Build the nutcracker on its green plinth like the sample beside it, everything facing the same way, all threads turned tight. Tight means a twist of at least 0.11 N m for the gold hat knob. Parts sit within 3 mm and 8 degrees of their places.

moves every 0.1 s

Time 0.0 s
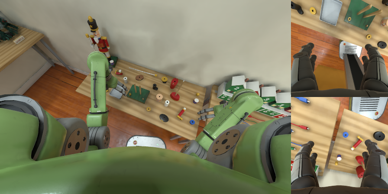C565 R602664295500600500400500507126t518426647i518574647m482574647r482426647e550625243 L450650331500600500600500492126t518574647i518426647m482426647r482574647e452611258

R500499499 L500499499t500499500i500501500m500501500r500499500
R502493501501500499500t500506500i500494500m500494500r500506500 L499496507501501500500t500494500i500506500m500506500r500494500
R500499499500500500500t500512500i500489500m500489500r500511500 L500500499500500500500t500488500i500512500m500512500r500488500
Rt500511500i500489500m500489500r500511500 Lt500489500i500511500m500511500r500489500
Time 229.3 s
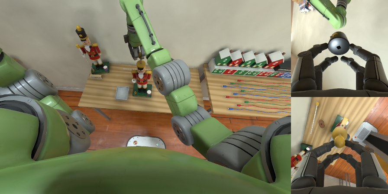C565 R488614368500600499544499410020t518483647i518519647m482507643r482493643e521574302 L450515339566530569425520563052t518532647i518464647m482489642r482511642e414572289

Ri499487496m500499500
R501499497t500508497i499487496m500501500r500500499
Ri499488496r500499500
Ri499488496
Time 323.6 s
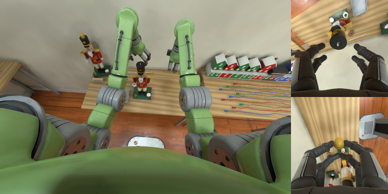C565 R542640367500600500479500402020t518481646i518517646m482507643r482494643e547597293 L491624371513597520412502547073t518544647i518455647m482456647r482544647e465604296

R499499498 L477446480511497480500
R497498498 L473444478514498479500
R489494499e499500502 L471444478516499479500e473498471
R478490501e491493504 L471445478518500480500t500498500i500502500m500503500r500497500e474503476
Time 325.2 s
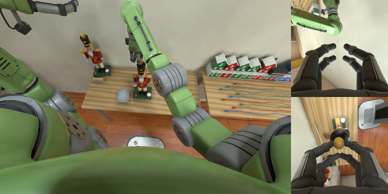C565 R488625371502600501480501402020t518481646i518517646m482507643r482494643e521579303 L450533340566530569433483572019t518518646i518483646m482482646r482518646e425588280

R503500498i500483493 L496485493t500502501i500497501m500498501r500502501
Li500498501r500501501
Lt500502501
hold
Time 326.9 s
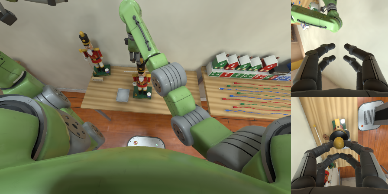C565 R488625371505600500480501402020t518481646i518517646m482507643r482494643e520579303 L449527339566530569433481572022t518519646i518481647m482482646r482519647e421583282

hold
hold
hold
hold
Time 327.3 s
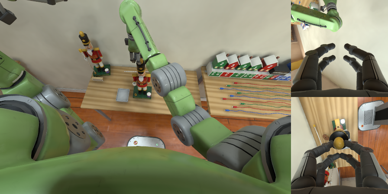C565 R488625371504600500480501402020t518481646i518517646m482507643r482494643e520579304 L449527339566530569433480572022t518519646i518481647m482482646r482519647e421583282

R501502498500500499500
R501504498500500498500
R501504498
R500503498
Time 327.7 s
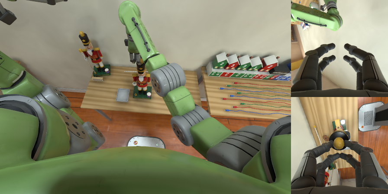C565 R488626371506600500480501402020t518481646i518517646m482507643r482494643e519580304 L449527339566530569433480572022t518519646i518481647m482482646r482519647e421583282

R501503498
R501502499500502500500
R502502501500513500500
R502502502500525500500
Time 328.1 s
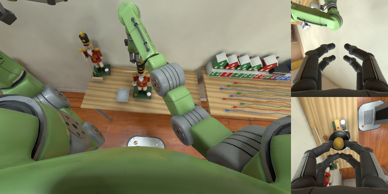C565 R488626372507600500473502404020t518480646i518516646m482507643r482494643e519579305 L449527339566530569433480572022t518519646i518481647m482482646r482519647e421583282

R503502503500531500500
R504502503500533501500
R505502503500533501500
R505502502500531501500
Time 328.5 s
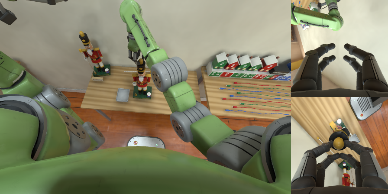C565 R489626373505600497433502425019t518480646i518516645m482507643r482494643e520574306 L449527339566530569433480572022t518519646i518481647m482482646r482519647e421583282

R504502500500520500500
hold
hold
hold
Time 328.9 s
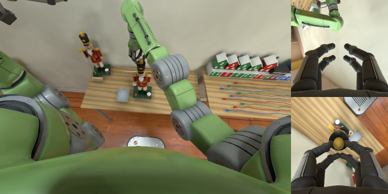C565 R490626374505600496421502438020t518480646i518516645m482507643r482494643e520572307 L449527339566530569433480572022t518519646i518481647m482482646r482519647e421583282

Rt500506499i500492498m500497499r500503499
Rt500501500i500499500m500499500r500501500
R501501498t500499500i500501500m500501500r500499500e500503502
Rt500499500i500501500m500502500r500498500e500503502
Rt500498500i500502500m500502500r500498500
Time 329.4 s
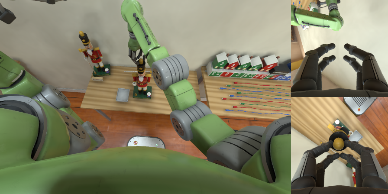C565 R490626374505600496421502438023t518478647i518518646m482508643r482493644e520573307 L449527339566530569433480572022t518519646i518481647m482482646r482519647e421582282

R502499498500497501500t500497500i500502500m500503500r500497500
R502499494501478502500t500494500i500506500m500512502r500487502
R503499490502457503500t500496499m500513502r500485502
R505498489503447504500t500499499i500505500m500512502r500487502
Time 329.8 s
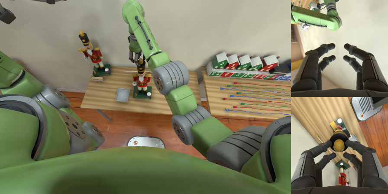C565 R490626371503600499452501412034t518473646i518523646m482519645r482480645e521577304 L449527339566530569433481572022t518519646i518481647m482482646r482519647e421582282

R507498492502445503500t500504500i500498501m500502502r500498502
R509498495500445502500
R509499498500445501500t500504501i500496501
R506499499500445500500t500502500i500499500m500499500r500501500e502506502
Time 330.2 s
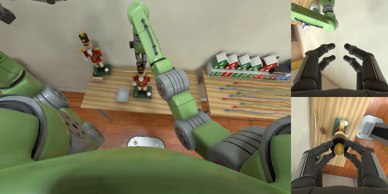C565 R493626370499600501529502404027t518478647i518521647m482520647r482480647e524584302 L449527339566530569433480572022t518519646i518481647m482482646r482519647e421582282

R503500499500445499500t500505499i500492498m500493498r500507498e500502501
R501498499500445500500t500503500i500499500m500499500r500500499
R501499498500448500500t500503499i500494498m500496499r500505498
R501499498500467500500t500501501i500499501m500500501r500501501
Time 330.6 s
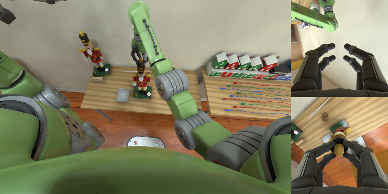C565 R493626370499600501583501444020t518481646i518517646m482517646r482483646e524586302 L449527339566530569433481572022t518519646i518481647m482482646r482519647e421582282

R501500498500487500500t500504500i500496500m500496500r500503501
Ri500497501m500497501r500503501
Rt500505500i500495500m500496500r500504500
Rt500505500i500495500m500496500r500505500
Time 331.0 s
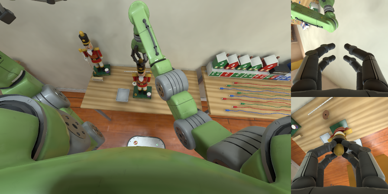C565 R493626370499600500589501454010t518486647i518512647m482513647r482487646e524587303 L449527339566530569433480572022t518519646i518481647m482482646r482519647e421582282

Rt500505500i500495500m500495500r500505500
Rt500505500i500495500m500495500r500505500
Rt500505500i500495500m500495500r500505500
Rt500505500i500495500m500495500r500505500
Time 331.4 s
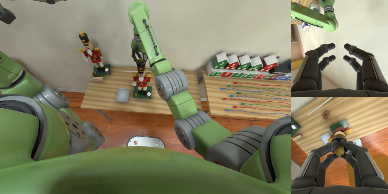C565 R493626370499600500589501454000t518492647i518507647m482508647r482492647e524587303 L449527339566530569433480572022t518519646i518481647m482482646r482519647e421582282

Rt500502499i500497499m500497499r500503499
Rt500509496i500487494m500487494r500513494
Rt500515492i500478488m500478488r500522488
Rt500518491i500475486m500475486r500525486
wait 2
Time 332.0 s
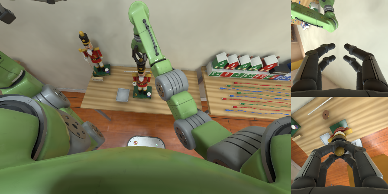C565 R493626370499600500589501454000t519496646i518502645m482503645r482497645e524587303 L449527339566530569433480572022t518519646i518481647m482482646r482519647e421582282

hold
hold
hold
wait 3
R501498498500504500500
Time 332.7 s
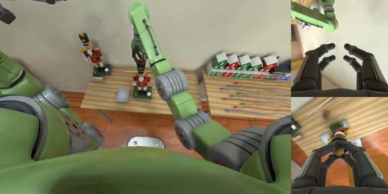C565 R493626370499600500589501454000t519496646i518501645m482503645r482497645e524587303 L449527339566530569433480572022t518519646i518481647m482482646r482519647e421582282

R501498498500523500500
R501498498500544500500
R501499498500555500500
R501499498501557500500
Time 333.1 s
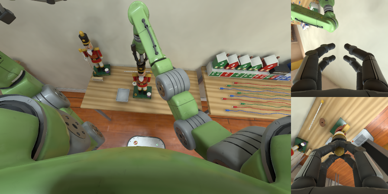C565 R493626370500600500562501422000t519495646i518501645m482503645r482497645e524583302 L449527339566530569433480572022t518519646i518481647m482482646r482519647e421582282

R501498498501558500500e500491499
R501498499500558500500e500494501
R501499499500558500500e499497503
R501499499500558500500e499499503
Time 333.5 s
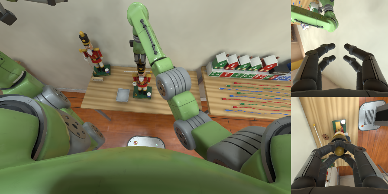C565 R493627370501600501473501404000t519495646i518501645m482503645r482497645e524582301 L449527339566530569433480572022t518519646i518481647m482482646r482519647e421583282

R502499498500557500500e499499503
R502499498500558500500e499499503
R502499499500558500500
R501499499500558500500e499497501
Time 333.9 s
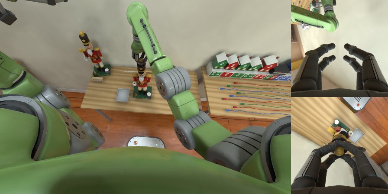C565 R493626370501600500411501455000t519495646i518501645m482503645r482497645e524581301 L449527339566530569433480572022t518519646i518481647m482482646r482519647e421583282

R501499498500558500500e499500502
R501499498500558500500e499501502
R502499499500558500500e499499502
R502499499500559500500e500498501
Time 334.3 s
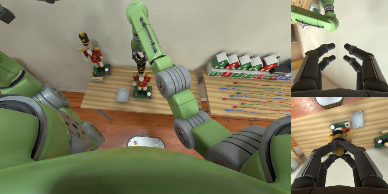C565 R493626370501600499407501536000t519495646i518501645m482503645r482497645e524580302 L449527339566530569433480572022t518519646i518481647m482482646r482519647e421582282

R501499498500558500500e500498501
R501499498500558500500e500500501
R501499498500558500500e500501501
R501499499500558500500e500503502 Le501500501
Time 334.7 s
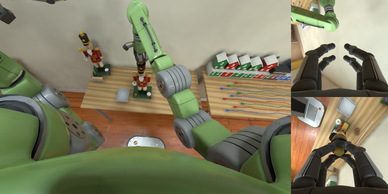C565 R493626370501600499464502593000t519495646i518501645m482503645r482497645e524580302 L449527339566530569433480572022t518519646i518481647m482482646r482519647e421582282

R501499499500558500500e500501500
R502499498500558500500e501499499
R502499498500558500500e501499499
R501499498501558500500e500500499
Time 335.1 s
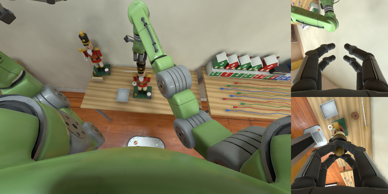C565 R493626370499600498545502589000t519495646i518501645m482503645r482497645e525580302 L449527339566530569433480572022t518519646i518481647m482482646r482519647e421582282

R501499498501558500500e500500499
R501499498500558500500e500500499
R501499499500558500500e500499501
R501499499500554500500
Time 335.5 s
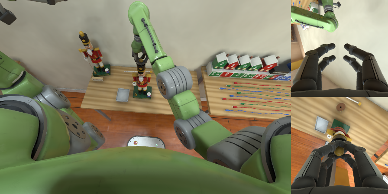C565 R493626370499600500597501526000t519495646i518501645m482503645r482497645e525580301 L449527339566530569433480572022t518519646i518481647m482482646r482519647e421582282

R501499498500535500500
hold
hold
hold
R501498499t499513493i500483490m500482489r500519489
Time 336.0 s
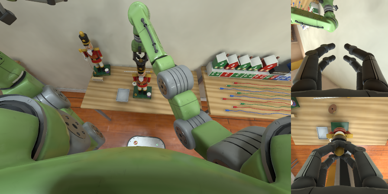C565 R493627370499600500600501496000t519495646i518501645m482503645r482497645e525579301 L449527339566530569433480572022t518519646i518481647m482482646r482519647e421583282

Rt499502497i500496496m500495496r500505496e499504502
Rt499490500i500512501m500510500r500489500
Rt499485501i500518502m500516502r500483502
Rt500484502i500520503m500518503r500481503
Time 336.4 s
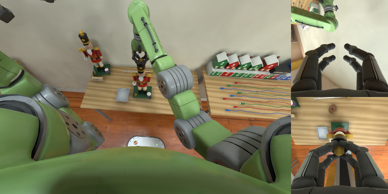C565 R493625370499600500600501496006t518487646i518510645m482510645r482490645e525579301 L449526339566530569433481572022t518519646i518481647m482482646r482519647e421582282

R502499498500497500500t500492501m500511502
R502500498500477500500t500499500i500504500m500504500r500496500
R501501498500455500500r500501500
R501501499500444500500m500499500
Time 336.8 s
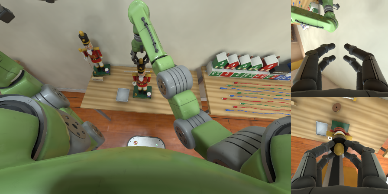C565 R493625370499600500596501527024t518480647i518521646m482520646r482479647e525580302 L449526339566530569433480572022t518519646i518481647m482482646r482519647e421582282

R501499499500442500500i500499500
R501499499500442500500
R501499498500442500500
R501499498500442501500e499500502
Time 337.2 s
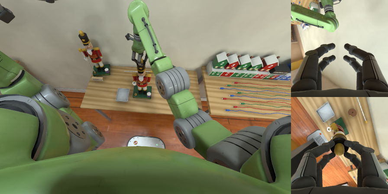C565 R493625370500600499544501590023t518480646i518520646m482519647r482480647e524583303 L449526339566530569433480572022t518519646i518481647m482482646r482519647e421582282

R501499498500442500500
R501499498500442500500e499499503
R501500498500442500500e499500503
R501499499500441500500e499498502
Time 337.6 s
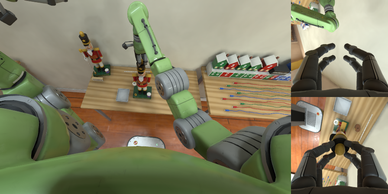C565 R493626370500600499462501593023t518480646i518520646m482519647r482481647e524584303 L449527339566530569433480572022t518519646i518481647m482482646r482519647e421583282

R501500499500442500500e499500502
R501499499500442500500e499500502
R501499498500442500500e500500501
R501499498500442500500e500500501
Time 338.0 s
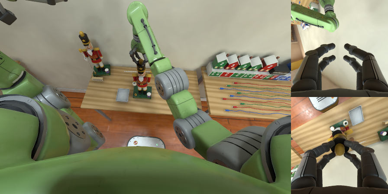C565 R493626370501600500406501534023t518480646i518520646m482519647r482481647e524584303 L449527339566530569433480572022t518519646i518481647m482482646r482519647e421583282

R502499498500441500500e500500501
R502499498500441500500e500500501
R501499499500442500500e500500501
R501500499500442500500e500501501
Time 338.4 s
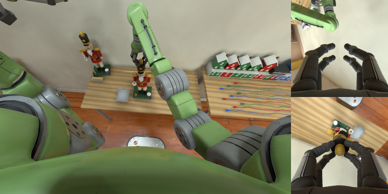C565 R493626370501600500407501462023t518480646i518520646m482519647r482481647e524585302 L449527339566530569433480572022t518519646i518481647m482482646r482519647e421583282

R501499498500442500500e501501500
R501499498500441500500e501501499
R501499498500441500500
R501499498500442501500e501503502
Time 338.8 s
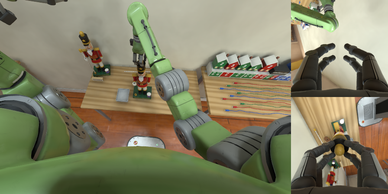C565 R493626370501600501467501406023t518480646i518520646m482519647r482481647e524585302 L449527339566530569433480572022t518519646i518481647m482482646r482519647e421583282

R502500499500442500500t500502500i500498500m500497500r500503500e501499501
R501499499501442500500t500505500i500496500m500495500r500506500e501499501
R501499498501442500500i500496500m500495500
R501499498500442500500t500505500i500496500m500494500r500506500
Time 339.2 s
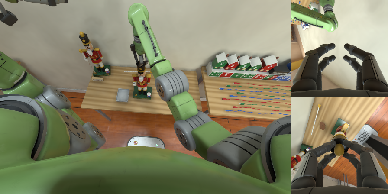C565 R493627370500600501557501418016t518484646i518517646m482515647r482485647e524587302 L449528339566530569433480572022t518519646i518481647m482482646r482519647e421583282

R501499499500445500500t500505500i500496500m500494500r500506500
R501499499500465500500t500505500i500495500m500494500r500506500
R502500498500486500500t500505500i500495500m500494499r500506499
R502500498t500505500i500495500m500494499r500506499
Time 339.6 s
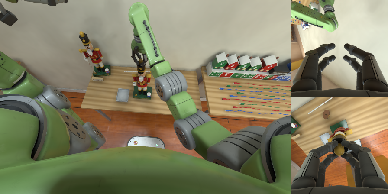C565 R493627370499600501590501457005t518490647i518512646m482509647r482491647e524589303 L449528339566530569433480572022t518519646i518481647m482482646r482519647e421583281

Rt500505500i500495500m500495500r500501500
Rt500505500i500495500
R501499498500504501500t500503498i500496498m500496498r500505498
R501499499500523501500t500508495i500488494m500487493r500515493
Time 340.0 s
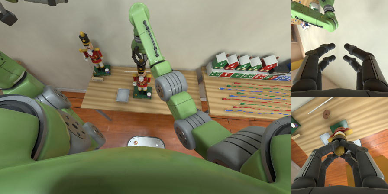C565 R493627370499600501590501456000t519494647i518508647m482506647r482492647e524589303 L449528339566530569433480572022t518519646i518481647m482482646r482519647e421583282

R501499499500545500500t500514491i500480488m500479487r500524487
R501499499500556500500t500515492i500478488m500477487r500525486
R501499498500558500500
R501498498500558500500
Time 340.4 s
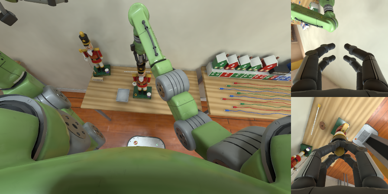C565 R493627370499600501538501408000t519497645i518503644m482503645r482497645e524585302 L449528339566530569433480572022t518519646i518481647m482482646r482519647e421583281

R501498498500558500500t499513493
R501498499500557500500e499493500
R501499499500557500500e499499502
R501499499500558500500e498500502
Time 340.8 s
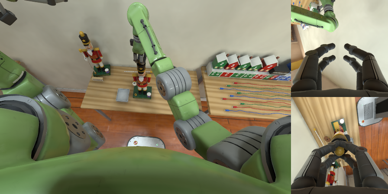C565 R493627370500600501457501410000t519496645i518503644m482503645r482497645e524581301 L449527339566530569433480572022t518519646i518481647m482482646r482519647e421583282

R502499498500558500500e499499502
R502499498500558500500e499499503
R502499498500558500500e499499503
R501499498500558500500e499498503
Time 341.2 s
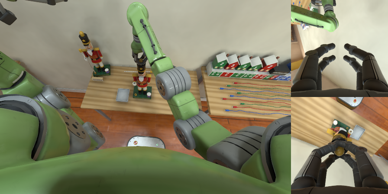C565 R493627370501600500404501471000t519496645i518503644m482503645r482497645e524581301 L449527339566530569433480572022t518519646i518481647m482482646r482519647e421583282

R501499498500558500500e499498503
R501499499500558500500e499500503
R502499499500558500500e500499503
R502499499500559500500e500498502
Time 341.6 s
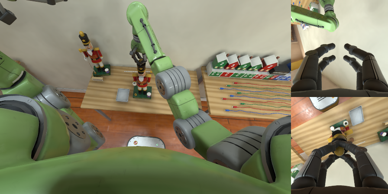C565 R493627370501600499414501552000t519496645i518503644m482503645r482497645e524581302 L449527339566530569433480572022t518519646i518481647m482482646r482519647e421582282

R501499498500558500500e500499502
R501499498500558500500e500501502
R501499498500554500500
R502499498500535500500
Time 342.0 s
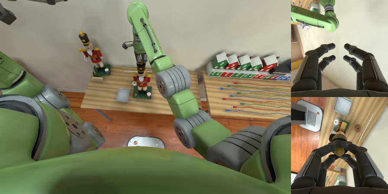C565 R493627370501600498479502598000t519496645i518503644m482503645r482497645e524580302 L449527339566530569433480572022t518519646i518481647m482482646r482519647e421582282

hold
hold
R501499499
hold
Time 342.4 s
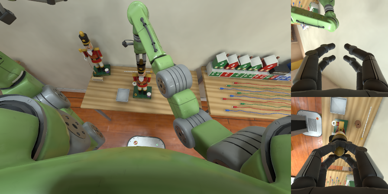C565 R493627370501600498491502600000t519496645i518503644m482503645r482497645e524579302 L449527339566530569433480572022t518519646i518481647m482482646r482519647e421582282

hold
R501499498501523500500e500506501 Le500500500
R501499498501547500500e500506500
R501499498500557500500e501503500
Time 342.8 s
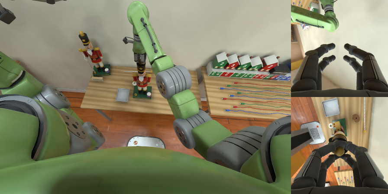C565 R493626370500600499533501595000t519496645i518503644m482503645r482497645e524580302 L449527339566530569433480572022t518519646i518481647m482482646r482519647e421582282

R501499498500558501500e501500500
R501499499500558501500e501500499
R502499499500558500500e500500499
R502499498500558500500e500499500
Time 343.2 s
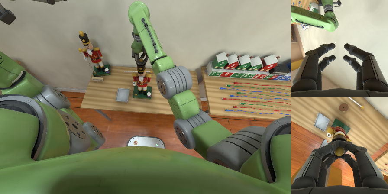C565 R493627370499600499592501539000t519496645i518503644m482503645r482497645e525581302 L449527339566530569433480572022t518519646i518481647m482482646r482519647e421582281

R501499498500554500500t499514492
R501499498500535500500
R501499498500514500500
hold
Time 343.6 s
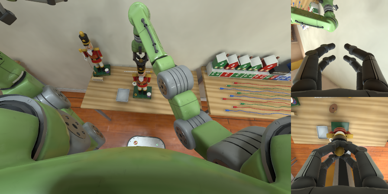C565 R493627370499600500600501498000t519496645i518503644m482503645r482497645e525579301 L449527339566530569433480572022t518519646i518481647m482482646r482519647e421582281

hold
Rr500521488
R501498499t499507495i500490494m500487492r500512492
Rt499494499i500505500m500503498r500496499
Rt499486502i500515503m500515501r500485502
Rt499484503i500518504m500518503r500483503
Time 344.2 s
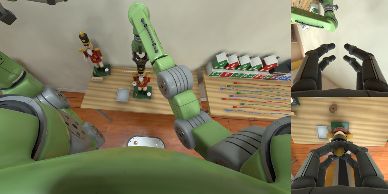C565 R493627370499600500600501499000t519490645i518507644m482507644r482493644e525579301 L449527339566530569433481572022t518519646i518481647m482482646r482519647e421582281

R502498498500496500500t500488502i500517503m500516502r500483502
R502500498500477500500t500496500i500507501m500506501r500493501
R501500498500456500500i500501500r500498500e498512504 Le500499501
R501501499500444500500m500499500r500501500
